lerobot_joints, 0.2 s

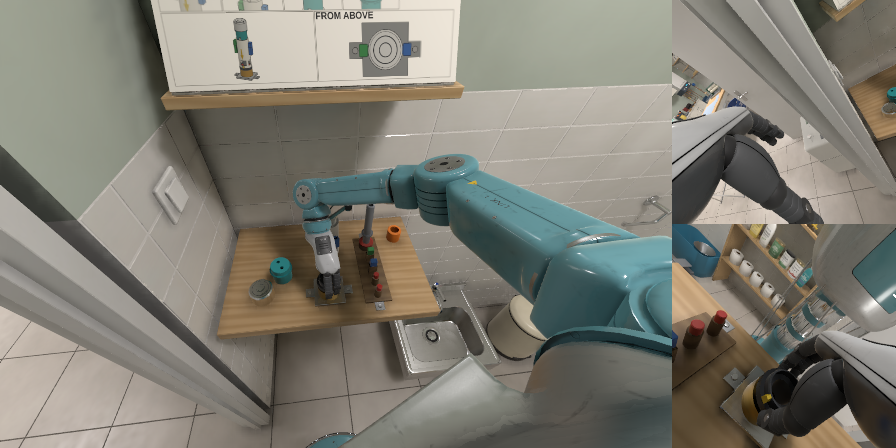R joints 79 26 -99 63 113 -91 -128, 438 -189 58, 0 -1 -100, -96 29 -1, 52, tips 16 15 124, 22 81 125, 4 82 125. L joints 133 72 -60 131 111 -113 63, 284 292 509, 0 0 -100, -100 0 0, 96, tips 15 12 123, 21 -106 124, 4 -106 125. Torso joints 345. Base. Head -28 45. Camera 126 -39 603, 62 -33 -71, -47 -88 0
{"right_j1.pos": 78.8, "right_j2.pos": 25.7, "right_j3.pos": -99.3, "right_j4.pos": 62.9, "right_j5.pos": 113.2, "right_j6.pos": -91.1, "right_j7.pos": -128.5, "right_grip.pos": 54, "right_thumb_x.pos": 15.8, "right_thumb_y.pos": 14.5, "right_thumb_z.pos": 124.3, "right_index_x.pos": 21.9, "right_index_y.pos": 80.9, "right_index_z.pos": 125.3, "right_middle_x.pos": 3.9, "right_middle_y.pos": 81.9, "right_middle_z.pos": 124.8, "left_j1.pos": 132.7, "left_j2.pos": 72.2, "left_j3.pos": -59.5, "left_j4.pos": 130.6, "left_j5.pos": 111.1, "left_j6.pos": -112.7, "left_j7.pos": 62.7, "left_grip.pos": 100, "left_thumb_x.pos": 15.2, "left_thumb_y.pos": 12.0, "left_thumb_z.pos": 123.1, "left_index_x.pos": 21.2, "left_index_y.pos": -105.7, "left_index_z.pos": 124.2, "left_middle_x.pos": 4.1, "left_middle_y.pos": -106.2, "left_middle_z.pos": 125.3, "t1.pos": 345.2, "forward.pos": 0.0, "left.pos": 0.0, "turn_left.pos": 0.0, "pan.pos": -28.3, "tilt.pos": 45.2}

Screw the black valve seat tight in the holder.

{"right_j1.pos": 76.9, "right_j2.pos": 33.8, "right_j3.pos": -96.3, "right_j4.pos": 69.7, "right_j5.pos": 117.6, "right_j6.pos": -78.9, "right_j7.pos": -109.9, "right_grip.pos": 39, "right_thumb_x.pos": 15.8, "right_thumb_y.pos": 28.5, "right_thumb_z.pos": 122.3, "right_index_x.pos": 20.9, "right_index_y.pos": 69.9, "right_index_z.pos": 124.3, "right_middle_x.pos": 3.9, "right_middle_y.pos": 75.9, "right_middle_z.pos": 124.8, "left_j1.pos": 132.5, "left_j2.pos": 72.3, "left_j3.pos": -59.6, "left_j4.pos": 130.7, "left_j5.pos": 110.9, "left_j6.pos": -112.6, "left_j7.pos": 62.6, "left_grip.pos": 100, "left_thumb_x.pos": 15.2, "left_thumb_y.pos": 12.0, "left_thumb_z.pos": 123.1, "left_index_x.pos": 21.2, "left_index_y.pos": -105.7, "left_index_z.pos": 124.2, "left_middle_x.pos": 4.1, "left_middle_y.pos": -106.2, "left_middle_z.pos": 125.3, "t1.pos": 345.7, "forward.pos": -0.2, "left.pos": 0.2, "turn_left.pos": 0.0, "pan.pos": -28.2, "tilt.pos": 45.1}
